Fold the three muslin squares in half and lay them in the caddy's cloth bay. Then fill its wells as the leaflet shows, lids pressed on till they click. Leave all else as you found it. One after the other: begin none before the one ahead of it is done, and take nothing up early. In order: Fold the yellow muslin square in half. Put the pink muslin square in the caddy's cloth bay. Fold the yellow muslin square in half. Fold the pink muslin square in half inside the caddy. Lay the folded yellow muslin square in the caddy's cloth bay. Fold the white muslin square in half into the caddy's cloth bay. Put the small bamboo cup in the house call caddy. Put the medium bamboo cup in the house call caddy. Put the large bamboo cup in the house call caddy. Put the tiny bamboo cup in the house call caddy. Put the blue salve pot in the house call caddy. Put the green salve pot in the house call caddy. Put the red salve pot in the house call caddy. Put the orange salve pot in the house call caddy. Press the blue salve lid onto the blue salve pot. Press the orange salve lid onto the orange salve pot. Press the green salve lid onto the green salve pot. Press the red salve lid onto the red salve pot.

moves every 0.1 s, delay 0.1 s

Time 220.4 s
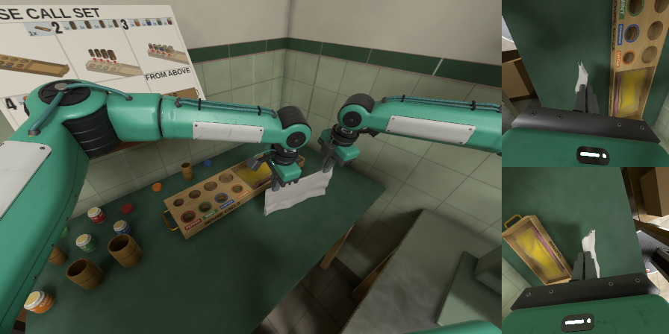C540 R562604371493599515540516410002e639542305 L519604352493599515460484590001e433535321 E492540

R498500523503495502500 L503500515503495501500
R499500523504495501500 L503500515503495501500
R499499523504495501500 L502500515503495502500
R499499522504495502500 L502500515504495502500
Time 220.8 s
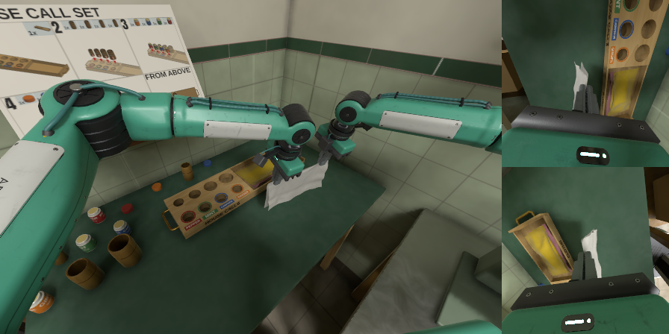C540 R562605381490598518546521414002e636542308 L520605359490598518454479586001e438535321 E492540

R499499522503495502500 L503500515504495502500
R499500522503495501500 L503500515503495501500
R498499522504495501500 L503500515503495501500
R498500522504495502500e492503509 L502500515503495502500
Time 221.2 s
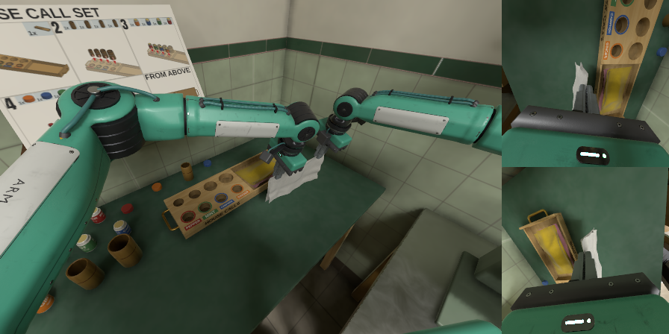C540 R561605391486597521552526418002e633543311 L522605366486597522448474582001e443536321 E492540

R499499522504495502500e491500509 L502500515504495502500
R499500522503495502500e490502510 L503500514504495501500
R498501518503496501500 L500501512503496501500
R497502513503498501500 L498502510502497502500
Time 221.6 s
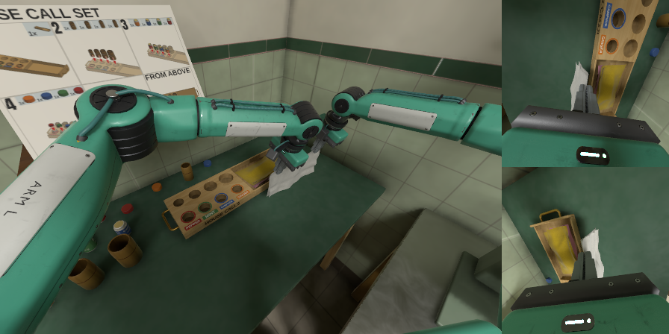C540 R561606400481595524557531424002e630544314 L523606372482595525443469576001e448537321 E492540

R496502510503498501500 L496503509502498502500
R496502510502498501500 L496503508502498501500
R496503511502499501500 L496503509502498501500e508503500
R496504511503499501500 L496503509502498502500
